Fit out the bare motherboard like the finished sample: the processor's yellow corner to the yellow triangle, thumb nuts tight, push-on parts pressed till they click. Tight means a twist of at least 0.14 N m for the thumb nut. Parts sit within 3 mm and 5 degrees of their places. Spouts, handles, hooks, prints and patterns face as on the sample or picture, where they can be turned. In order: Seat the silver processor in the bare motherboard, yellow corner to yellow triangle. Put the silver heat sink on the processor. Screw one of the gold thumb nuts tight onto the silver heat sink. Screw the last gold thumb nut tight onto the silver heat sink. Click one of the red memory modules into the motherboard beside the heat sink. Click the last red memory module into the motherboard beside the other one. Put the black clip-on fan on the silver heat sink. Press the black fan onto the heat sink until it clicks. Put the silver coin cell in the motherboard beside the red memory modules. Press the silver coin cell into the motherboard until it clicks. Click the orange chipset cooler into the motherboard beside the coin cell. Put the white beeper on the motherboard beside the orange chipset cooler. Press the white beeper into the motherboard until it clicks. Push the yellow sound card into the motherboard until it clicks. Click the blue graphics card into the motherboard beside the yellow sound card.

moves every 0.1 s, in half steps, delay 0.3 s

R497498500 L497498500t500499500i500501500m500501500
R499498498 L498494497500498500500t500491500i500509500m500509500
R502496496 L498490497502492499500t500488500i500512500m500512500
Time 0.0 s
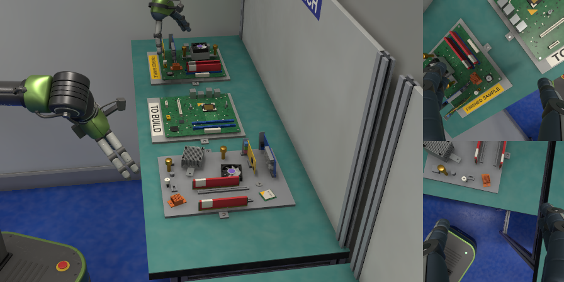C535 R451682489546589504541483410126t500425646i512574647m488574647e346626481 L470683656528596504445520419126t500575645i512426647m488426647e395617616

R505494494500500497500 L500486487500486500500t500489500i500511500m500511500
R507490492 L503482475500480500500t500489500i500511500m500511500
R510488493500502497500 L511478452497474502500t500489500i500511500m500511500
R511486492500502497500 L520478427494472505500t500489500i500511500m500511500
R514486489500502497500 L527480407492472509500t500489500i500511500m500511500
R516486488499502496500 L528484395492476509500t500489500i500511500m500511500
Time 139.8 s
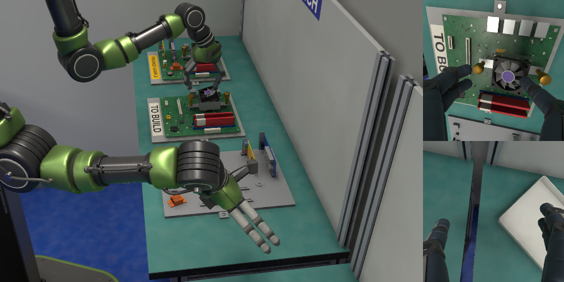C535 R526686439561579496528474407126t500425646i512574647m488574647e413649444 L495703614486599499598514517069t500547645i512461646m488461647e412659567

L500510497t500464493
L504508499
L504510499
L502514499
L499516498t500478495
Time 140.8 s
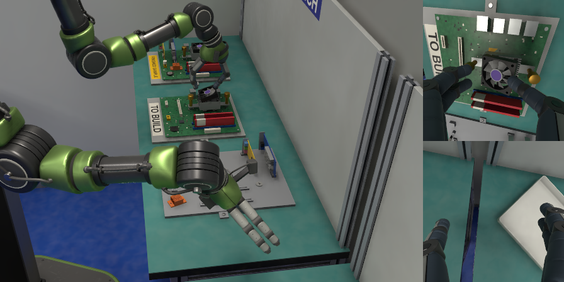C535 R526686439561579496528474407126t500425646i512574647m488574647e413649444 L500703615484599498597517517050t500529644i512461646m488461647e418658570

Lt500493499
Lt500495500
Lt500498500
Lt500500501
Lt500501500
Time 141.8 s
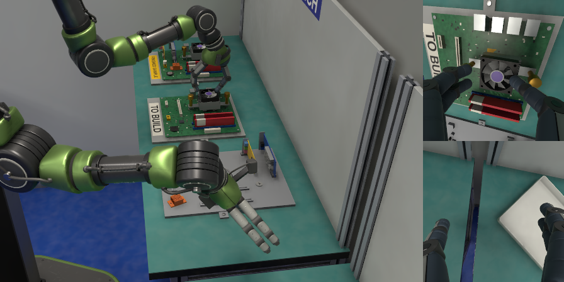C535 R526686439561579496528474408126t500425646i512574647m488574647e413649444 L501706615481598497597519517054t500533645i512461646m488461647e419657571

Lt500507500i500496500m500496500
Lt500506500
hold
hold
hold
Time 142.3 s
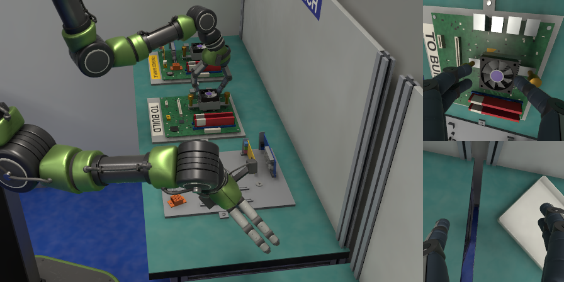C535 R526686439561579496528474407126t500425646i512574647m488574647e413649444 L501706615481598497597519517063t500540645i512460646m488460647e420657571

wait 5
L497494500
L497488500
L497482500
L499480498
L499482498
hold
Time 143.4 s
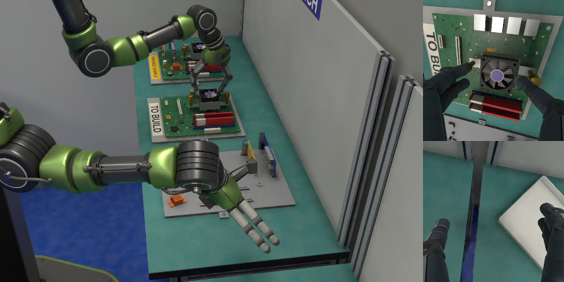C535 R526686439561579496528474407126t500425646i512574647m488574647e413649444 L501706615481598497597519517069t500544645i512458646m488458647e420657571

hold
hold
L497498500
hold
hold
hold
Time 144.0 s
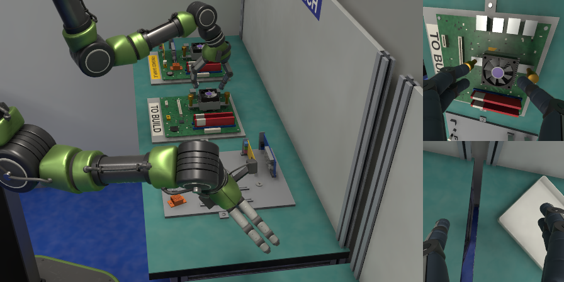C535 R526686439561579496528474407126t500425646i512574647m488574647e413649444 L501703615481598497597519517069t500544645i512458646m488458647e420657571

hold
L496498498
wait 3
L484498495
L468500491
L454500490
L449500489
L454504490
L463506491
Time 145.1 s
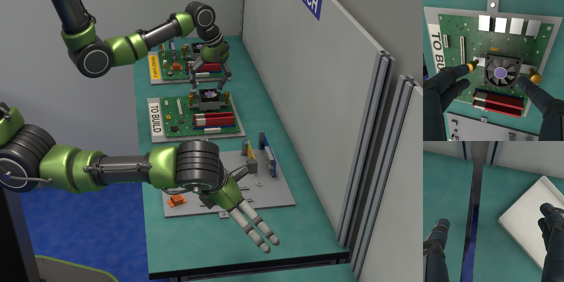C535 R526686439561579496528474407126t500425646i512574647m488574647e413649444 L499703614481598497597519517069t500544645i512458646m488458647e418658571

L478510494
L488514497
hold
L497506500
hold
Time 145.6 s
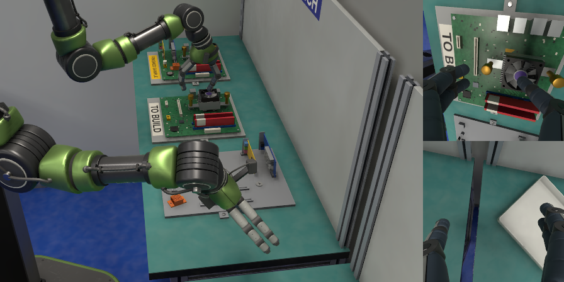C535 R526686439561579496528474407126t500425646i512574647m488574647e413649444 L491704613481598497597519517069t500544645i512458646m488458647e412659567

hold
L496504498t500501500
L496508498
L493512498
L493516498
L490520497t500502501
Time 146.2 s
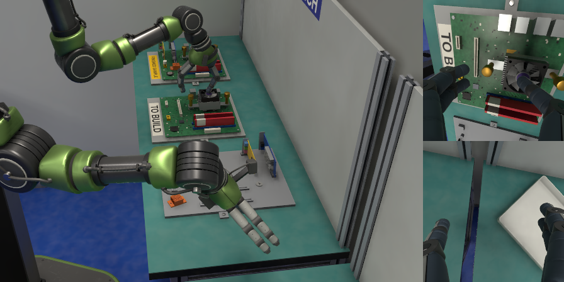C535 R526686439561579496528474407126t500425646i512574647m488574647e413649444 L491705613481598497597519517069t500543645i512458646m488458647e411659567

L490524497
L489528496
L488532497
L486536495t500503502
L486540495
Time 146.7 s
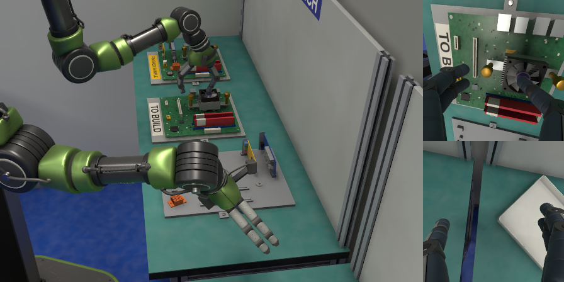C535 R525686439561579497528474407126t500425646i512574647m488574647e413649444 L491706613484599498597516517068t500543645i512458646m488458647e410659566

L485544494
L484548495t500503502
L482552493
L502502503500500500500
Lt500504502
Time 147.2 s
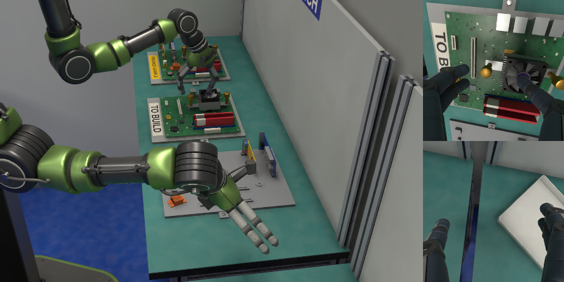C535 R525686439561579497528475407126t500425646i512574647m488574647e413649444 L491707613487599499598513517068t500543645i512458646m488458647e408659565

hold
R500498503
hold
L497504502499500506500t500507500
L498504501t500507500
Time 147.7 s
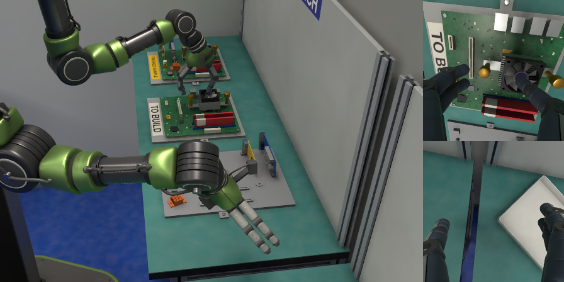C535 R526686439561579496528474407126t500425646i512574647m488574647e413649443 L491707613490600500598510517066t500541646i512458646m488458647e407660564

L498496501t500507500
L498484501
L500476500
L500472500t500499499
L497478500t500496499
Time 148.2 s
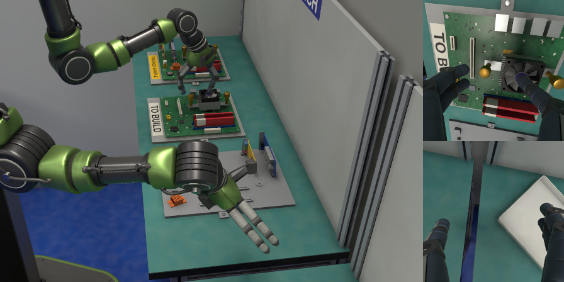C535 R525686439561579496528474407126t500425646i512574647m488574647e413649444 L491706613488599499598512517071t500546646i512458646m488458647e408660565

hold
L497492500
hold
Lt500499500
hold
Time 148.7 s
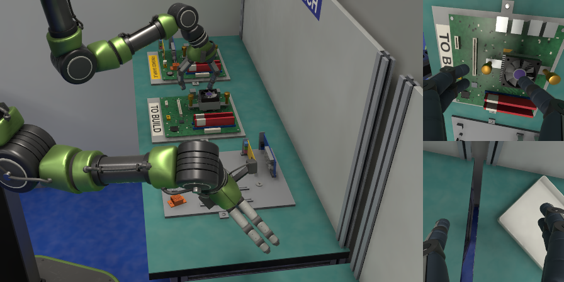C535 R526686439561579496528474407126t500425646i512574647m488574647e413649444 L491702613487599499598513517070t500545646i512458646m488458647e409660565

hold
Lt500504501i500496501m500496501
Lt500513502i500486502m500486502
Lt500520502i500480502m500478502
Lt500525499i500474499m500478500
Lt500518498i500481498m500482498
Lt500511498m500489498
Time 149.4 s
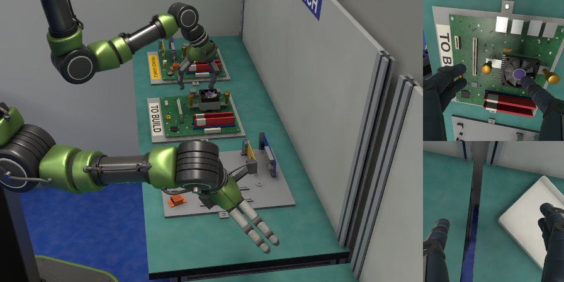C535 R526686439561579496528474407126t500425646i512574647m488574647e413649444 L491702613487599499598513517086t500553647i512449648m488449648e409659565

Lt500504499
hold
Lt500497500i500503500m500503500
L499494498499504498500t500488500i500511500m500512500
L499490496499508498500t500488500i500511500
L505484486499512498500t500489499i500510499m500510499
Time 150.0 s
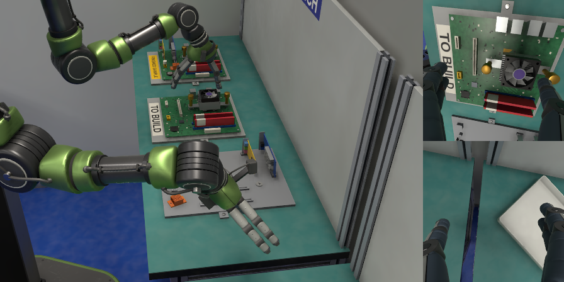C535 R526686439561579496528474407126t500425646i512574647m488574647e413649444 L491702613487599499598513517126t500575646i512427647m488426647e409659565

L511480474500516497500t500489499i500510499m500510499
L519480455499520496500t500489500i500511500m500511500
L528480438499522496500t500488500i500512500m500512500
L533484425498522497500t500487497i500513498m500512498
L538488415498520497500t500488493i500512494m500512494
